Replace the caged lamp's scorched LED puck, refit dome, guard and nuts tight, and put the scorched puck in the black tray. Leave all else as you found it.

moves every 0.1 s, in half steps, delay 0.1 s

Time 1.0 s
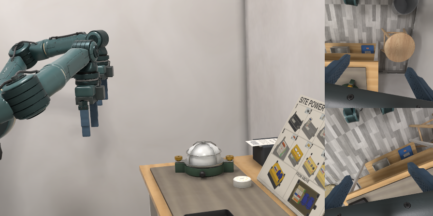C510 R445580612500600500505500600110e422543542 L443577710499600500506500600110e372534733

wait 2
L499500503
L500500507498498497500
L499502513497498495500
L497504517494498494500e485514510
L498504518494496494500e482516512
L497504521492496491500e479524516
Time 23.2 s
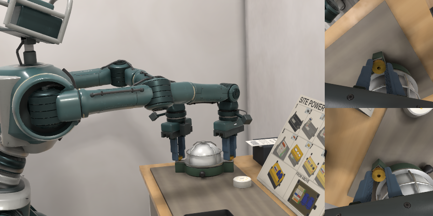C510 R548623678500600500454500411024e493559627 L506624683500600500545500589024e458555739

R500500500500376500500 L500500500498378501500
R501500502500378500500 L500500500497378499500e501488497
R501500502502378499500 L499500498497378499500
R502500499502396499510 L499500498497396499510
R502500499500478500507 L499500498498478501507
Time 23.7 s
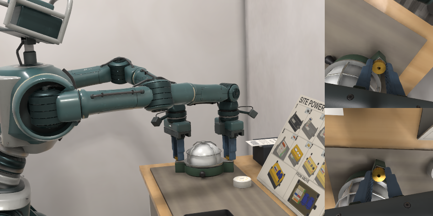C510 R548623678500600500559500419029e493560627 L506624683500600501441499581024e458553738

R500500500500568500500e498492504 L500500500500568500500e499504503
R498500501500612500500 L500500500500612500500
R500498500500620500500 L500500500500620500500e499506503
R501500502500622500500 L500500500500622500500
R500500500500622500500 L500500500500622500500
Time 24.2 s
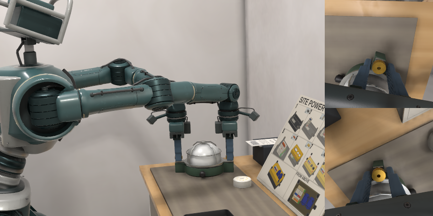C510 R548623678500600500473500404031e493559628 L506624683500600500527500596031e458554739

R500500500500622500500 L498500501502622499500e501508502
R500500500500604500484 L500500500502604499483
R500500500500522500500 L500500500500522500500
R499500498500432500500 L500500500498432501500e501490497
R502500499500388500500 L500500500498388501500
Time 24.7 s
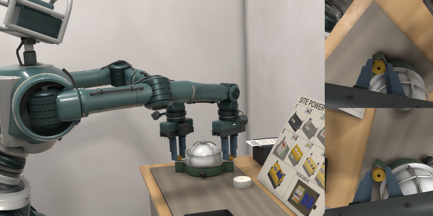C510 R548623678500600500436500423024e493558627 L506624683500600500564500577025e458555739

R502500499500378500500 L500500500498378501500
R502500499500378500500 L500500500498378501500e501494497
R502500499502378499500 L500500500498378501500
R502500499502378499500 L500500500497378499500
R502500499500394500510 L500500500497394499510e500492500
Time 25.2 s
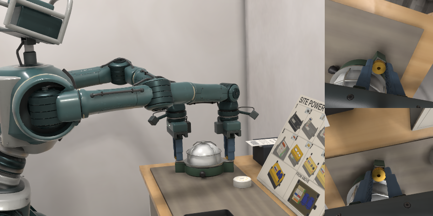C510 R548623678500600500541500409024e493559627 L506624683500600500459499591025e458553739

R502500499500478500507 L500500500499478498506
R499500503500568500500 L500500500500568500500
R498500501500612500500 L500500500500612500500e501510502
R498500501500620500500 L501500502500620500500
R500500500500622500500 L500500500500622500500e499506503
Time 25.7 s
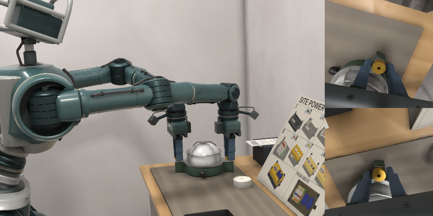C510 R548623678500600500484500401031e493559627 L506624683500600500516500599031e458554739

R500500500500622500500 L500500500500622500500
R500500500500622500500 L500500500502622499500
R500500500500606500483 L500502500502606499484e500502500
R500500500500522500500 L500500500500522500500
R500500500500432500500 L500500500500432500500
